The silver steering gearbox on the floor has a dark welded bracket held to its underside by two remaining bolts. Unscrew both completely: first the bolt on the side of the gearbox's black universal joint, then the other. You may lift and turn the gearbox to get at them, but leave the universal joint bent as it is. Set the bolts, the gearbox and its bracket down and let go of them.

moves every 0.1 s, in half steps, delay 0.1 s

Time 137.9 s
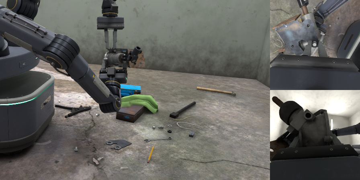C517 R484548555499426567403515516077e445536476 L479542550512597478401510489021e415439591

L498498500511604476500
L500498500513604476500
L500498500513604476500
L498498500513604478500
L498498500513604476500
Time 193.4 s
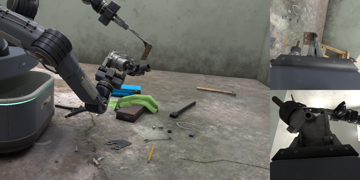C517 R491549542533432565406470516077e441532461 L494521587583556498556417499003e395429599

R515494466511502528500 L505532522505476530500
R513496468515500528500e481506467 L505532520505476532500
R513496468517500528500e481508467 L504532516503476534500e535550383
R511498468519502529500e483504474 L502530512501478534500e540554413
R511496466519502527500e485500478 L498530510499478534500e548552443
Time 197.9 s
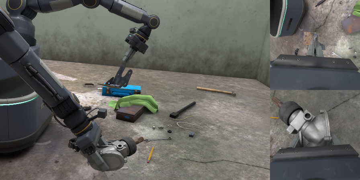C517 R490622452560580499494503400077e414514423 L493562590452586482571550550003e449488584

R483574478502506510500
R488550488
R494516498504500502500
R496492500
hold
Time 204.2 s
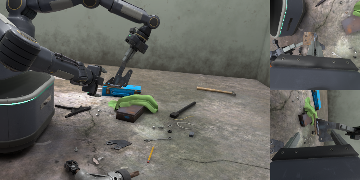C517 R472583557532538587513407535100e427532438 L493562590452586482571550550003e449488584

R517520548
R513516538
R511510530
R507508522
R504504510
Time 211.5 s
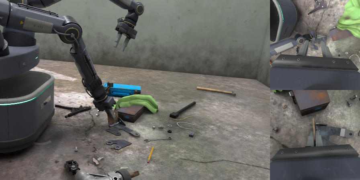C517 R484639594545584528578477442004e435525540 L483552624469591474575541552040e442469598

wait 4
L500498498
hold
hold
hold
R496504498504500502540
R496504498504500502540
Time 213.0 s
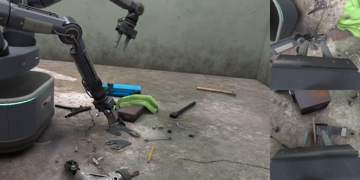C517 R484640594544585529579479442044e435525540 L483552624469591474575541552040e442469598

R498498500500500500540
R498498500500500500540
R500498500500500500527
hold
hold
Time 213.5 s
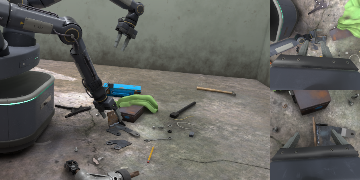C517 R484640594544585529579479442102e435525540 L484552624469591474575541552040e442469598

R496492498
R490482494
R486470490
R480462485
R479454475502502500500
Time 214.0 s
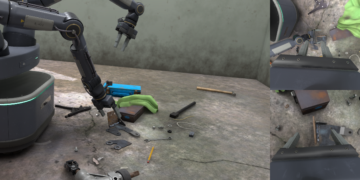C517 R482636593544585529578479442102e436521539 L484552624469591474575541552040e442469598

R481452463506506502500
R485448450508510504500
R490446434512514506500
R492448416514518508500
R495454406516522508500
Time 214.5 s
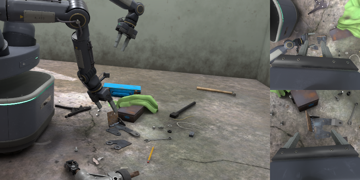C517 R478622579544584531573486433102e446508522 L484552624469591474575541552040e442469598

R495462400516522508500
R495468392516522508500
R493474390514524508500
R491480388512524508500
R491486386510524508500e481488387
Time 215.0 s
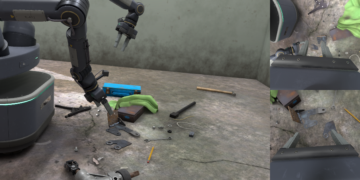C517 R476613552545583533558501419102e450503487 L484552624469591474575541552040e442469598

R491488386510524508500e473492395
R489492390508522508500e467494401
R489496388506522506500e461494403
R489498388502522506500e456492411
R489500386500522506500e454490421
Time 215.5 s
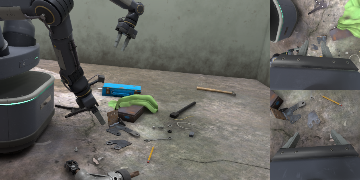C517 R474611521546584530539511409102e443500457 L484552624469591474575541552040e442469598

R489500384500524504500e450488425
R489502386498524502500
R489506384496522502500
R491508388494522502500
R491508386494524500500
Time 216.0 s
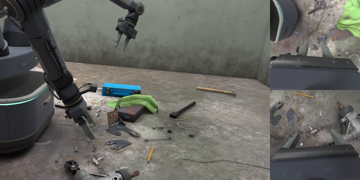C517 R471612489548586518518510402102e429498437 L484552624469591474575541552040e442469598

R491510382492524500500
R495512388492522498500
R499516392490520496500e465508471
R503522402490520496500
R512530422492516498500
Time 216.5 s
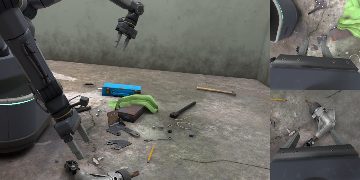C517 R470615459552585501498503400102e416498426 L483552624469591474575541552040e442469598

R517536446496510498500
R521534471498506498500
R516526486
hold
hold
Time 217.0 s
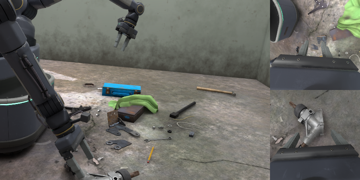C517 R474624449553585495490501400102e415506424 L484552624469591474575541552040e442469598

hold
R510510500
R518526498
R524540499500498500500
R528546497
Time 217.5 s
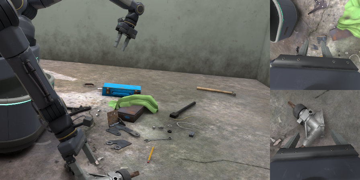C517 R477628448553585495491500400102e416509425 L484552624469591474575541552040e442469598

R532550499
R534552497
R530546497
R526538497
R520528499
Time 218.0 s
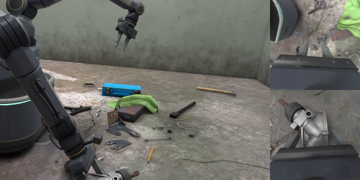C517 R485641448553585496491501400102e421522430 L484552624469591474575541552040e442469598

R512520500
R504508500
hold
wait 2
R502500500498500500460
R502500500498500500460
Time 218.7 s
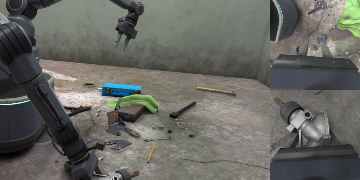C517 R487645447553585496492501400102e422527432 L484552624469591474575541552040e442470598

R502500502498502500460
hold
hold
R500498500500500500460
R500498498500500500460
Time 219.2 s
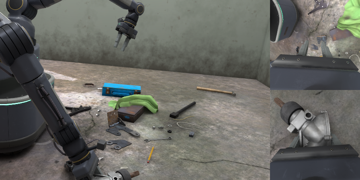C517 R487645448553585495491500400077e423527433 L484552624469591474575541552040e442470598

R500498498500500500490
R500498498500500500490
R500498498500500500490
R500496498
R500492498
R500486498
R500478498
R500464500
R502450502
R502440504e504444494
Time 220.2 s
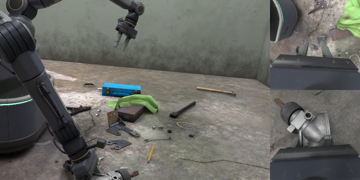C517 R487643447552585494491498400077e424524433 L484552624469591474575541552040e442469598

R498424506
R496424516506502500500
R491432530508504500500
R488452556510504502500
R490466578512506504500
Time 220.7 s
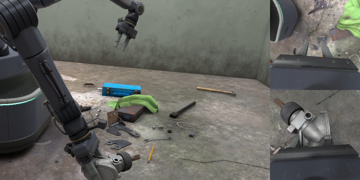C517 R486627450552585494490499401077e426508433 L484552624469591474575541552040e442469598

R491480596514508504500
R495486608516508504500e533494539
R499490612516506504500e539500549
R505488612514504504500
R509488614514502502500
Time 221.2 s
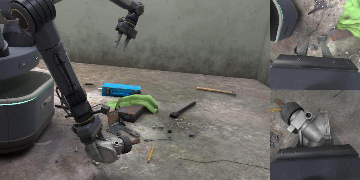C517 R485624475548588497482507402077e435505444 L484552624469591474575541552040e442469598

R513488612514500502500
R513486610
R517484611510496500500
R515486612508494500500
R517484609506492498500
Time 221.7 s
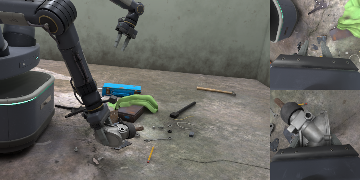C517 R488624506545589502481512403077e445507462 L484552624469591474575541552040e442469598

R517482613504488496500
R519482609502486496500
R519482611502484496500
R519480611500482494500
R519478611500478492500
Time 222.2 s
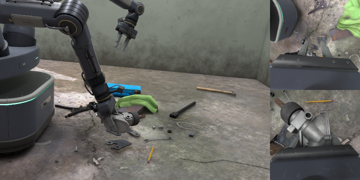C517 R493622535546589505491510401077e451509485 L484552624469591474575541552040e442469598

R517476611498478492500
R515482600498480494500
R512488588498482494500
R510504564500486494500
R505520544502490496500
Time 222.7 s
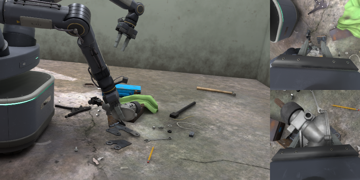C517 R497621563549587507510503401077e450513508 L484552624469591474575541552040e442469598

R501536522504494498500
R502546508
R502546500
R500536496
R500520496
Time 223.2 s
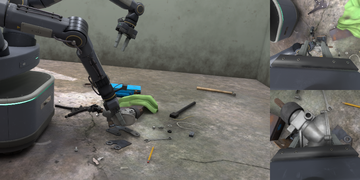C517 R498633569551586509515501401077e446525516 L484552624469591474575541552040e442469598

hold
hold
hold
hold
R500498502
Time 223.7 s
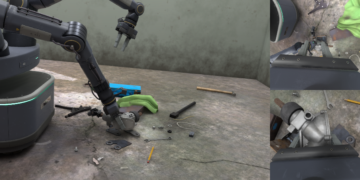C517 R498637569551586509515501401077e445529516 L484552624469591474575541552040e442469598

R500508502506502500500
R498514502508502500500
R498514502
R498512502
R498508502506500500500
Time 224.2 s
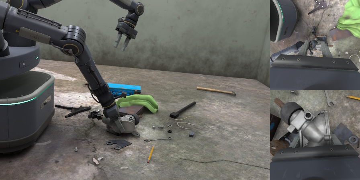C517 R498641569551585509514502401077e444533517 L484552624469591474575541552040e442469598

R500502502
R498498502
R498494502
R498494502506500500500
hold
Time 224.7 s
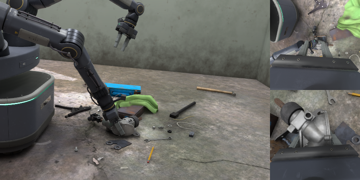C517 R498644569552585509514502401077e443536518 L484552624469591474575541552040e442469598

hold
R502502502502500500519
hold
R500502500
hold
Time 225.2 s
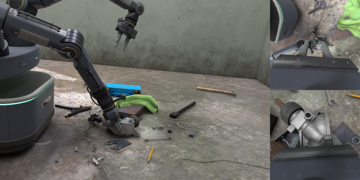C517 R498644569553585508514501401077e442536519 L483552624469591474575541552040e442469598

hold
hold
hold
hold
R498498500
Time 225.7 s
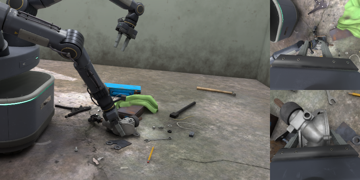C517 R498645569552585510514503401096e443536518 L484552624469591474575541552040e442469598

R494490500
R488480498e508474498
R484472496
R480466495
R476460495
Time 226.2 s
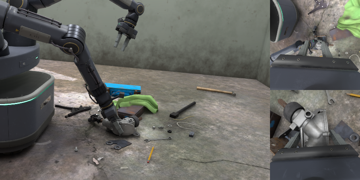C517 R496641569552585510514503401096e444532517 L484552624469591474575541552040e442469598

R472452495
R470448493
R468444493
R470450493
R476462495
